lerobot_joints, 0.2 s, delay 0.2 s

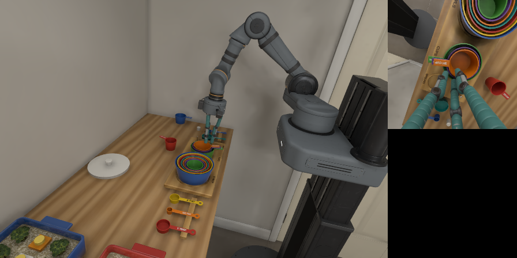R joints 76 -78 41 120 8 20 8, 432 -119 93, 3 7 -100, 40 91 8, 22. Torso joints 903. Base. Camera 315 812 608, 18 -88 -45, -97 -24 9
{"j1.pos": 76.0, "j2.pos": -78.1, "j3.pos": 40.7, "j4.pos": 120.0, "j5.pos": 8.2, "j6.pos": 20.5, "j7.pos": 8.2, "grip.pos": 17, "t1.pos": 903.2, "forward.pos": 0.0, "left.pos": 0.0, "turn_left.pos": 0.0}

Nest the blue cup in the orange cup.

{"j1.pos": 73.7, "j2.pos": -73.8, "j3.pos": 35.9, "j4.pos": 119.8, "j5.pos": 2.5, "j6.pos": 25.7, "j7.pos": 14.8, "grip.pos": 25, "t1.pos": 903.2, "forward.pos": -0.1, "left.pos": 0.0, "turn_left.pos": 0.0}
